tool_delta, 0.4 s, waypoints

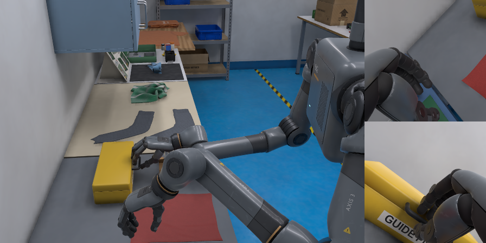R -156 667 1070, -63 77 -6, -77 -63 -7, 14, tips 17 32 123, 25 62 125, 6 63 124, -14 63 121. L -100 609 686, 1 100 1, 99 -1 -13, 32, tips 17 -23 124, 26 -71 125, 6 -71 124, -15 -71 121. Base. Camera 1495, 0 43 90, 100 1 0

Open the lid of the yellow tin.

R500547473507501501486t501513496i500494498m500497499r500495500 L500500500500500500499t500500500i500500500m500500500r500500500
